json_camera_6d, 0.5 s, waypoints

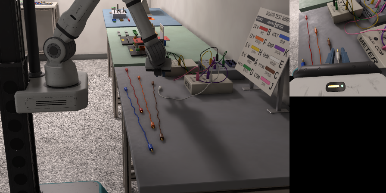R 71 -103 1915, 12 37 92, 99 4 -14, 20. Base. Camera 590, -1 -95 -32
{"arm": {"position": [0.071, -0.103, 1.915], "rotation": [0.088, -0.928, 0.362, 0.989, 0.037, -0.144], "gripper": 0.020}, "base": [0.000, 0.000, 0.000]}

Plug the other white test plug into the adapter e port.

{"arm": {"position": [0.070, -0.045, 1.937], "rotation": [0.081, -0.929, 0.362, 0.990, 0.033, -0.136], "gripper": 0.020}, "base": [0.000, 0.000, 0.000]}
